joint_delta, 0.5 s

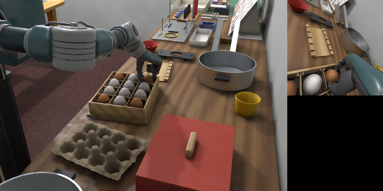R joints 91 7 -102 100 -120 52 -126, 454 217 61, -2 0 -100, 61 79 -1, 20, tips 15 23 124, 14 71 125, 7 45 63, -10 42 56, -22 41 51. Torso joints 661. Base. Camera 751 -740 566, -27 82 -50, 95 31 0

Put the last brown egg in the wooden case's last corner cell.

R496499497499493498503485t501523493i503477493m500500500r500500500l500500500 B500500500
